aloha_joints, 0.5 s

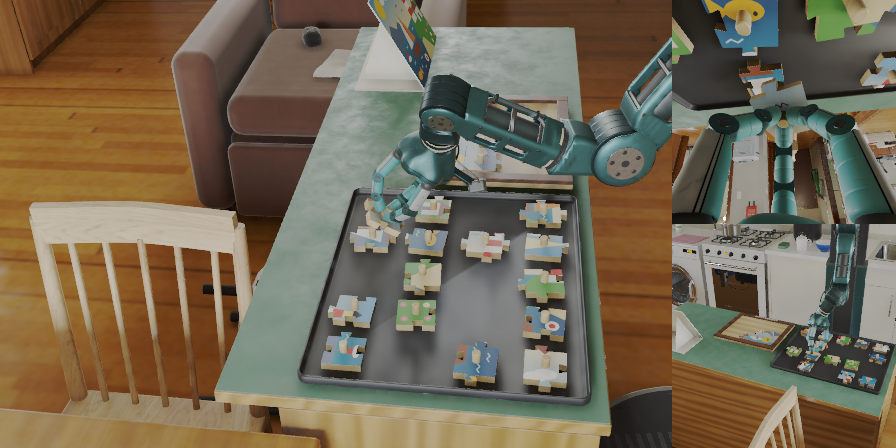R joints 0 26 91 -33 -111 -50, 596 -68 92, 55 -6 -83, 60 72 34, 7, tips 0 -12 152, 10 6 152, -10 6 152. Torso joints 674. Base. Camera 618 1096 879, 5 -82 -57, -100 0 -7
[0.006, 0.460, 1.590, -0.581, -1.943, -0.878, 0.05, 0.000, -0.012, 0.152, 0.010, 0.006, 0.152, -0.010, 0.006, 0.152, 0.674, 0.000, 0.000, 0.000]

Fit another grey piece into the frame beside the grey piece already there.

[0.321, 0.563, 1.414, -0.082, -1.909, -0.103, 0.00, 0.000, -0.005, 0.149, 0.000, 0.000, 0.146, -0.001, 0.000, 0.146, 0.674, 0.000, 0.000, 0.000]
